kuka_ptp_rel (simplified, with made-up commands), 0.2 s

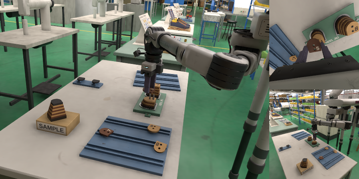R joints -84 95 82 130 81 93 -39, 584 112 109, 0 -1 -100, -13 -99 1, 44. Torso joints 611. Base. Camera 345 1025 494, 29 -87 -39, -93 -35 8

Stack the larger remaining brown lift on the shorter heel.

PTP_REL {A1 0.88, A2 0.17, A3 0.86, A4 1.60, A5 0.45, A6 -0.94, A7 -11.19}
GRIP(35.6)
